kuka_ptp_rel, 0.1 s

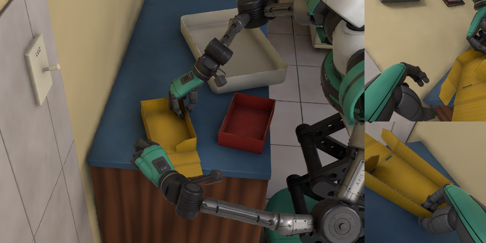R joints 78 41 -72 116 40 -80 61, 534 -61 15, 0 0 -100, 99 17 0, 0, tips 14 38 124, 23 49 124, 6 50 123, -10 43 56, -22 42 51. L joints 39 38 -14 86 112 -52 -69, 632 180 58, 40 -60 -69, -38 58 -72, 52, tips 14 -13 125, 23 -80 126, 6 -80 125, -10 -40 66, -22 -39 60. Torso joints 147. Base. Camera 554 1113 981, -1 -76 -65, -100 2 -1

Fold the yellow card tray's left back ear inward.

R: PTP_REL {A1 0.04, A2 0.01, A3 0.02, A4 0.05, A5 0.02, A6 -0.05, A7 0.01}
L: PTP_REL {A1 1.69, A2 -0.47, A3 -2.11, A4 -0.87, A5 -0.82, A6 1.70, A7 0.83}
L: GRIP(56.7)
